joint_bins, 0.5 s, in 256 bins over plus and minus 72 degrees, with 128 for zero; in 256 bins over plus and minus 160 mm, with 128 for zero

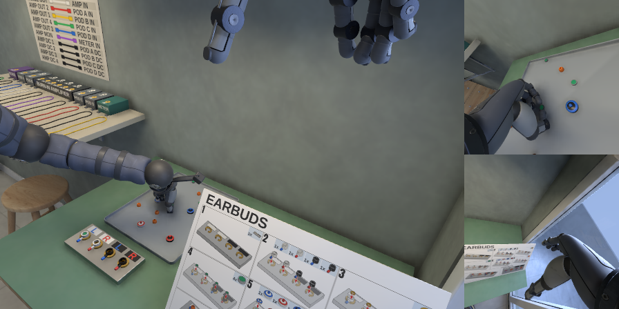R joints 120 33 -75 104 87 -103 69, 480 -100 582, 0 0 -100, 100 0 0, 96, tips 15 -12 123, 21 106 124, 4 106 125, -13 107 122, -28 104 102. L joints 15 45 -35 88 9 -85 103, 474 443 -1, 0 0 -100, -26 -97 0, 6, tips 18 -32 106, 18 -62 107, 7 -44 74, -10 -41 66, -21 -39 60. Torso joints 780. Base. Camera 350 -301 618, 35 80 -49, 93 -37 6

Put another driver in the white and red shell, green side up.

128 128 128 128 128 128 128 255 128 128 128 128 128 128 128 128 128 128 128 128 128 128 128 128 128 128 129 128 127 128 0 128 124 128 129 133 128 128 128 128 128 128 128 128 128 128 128 128 128 128
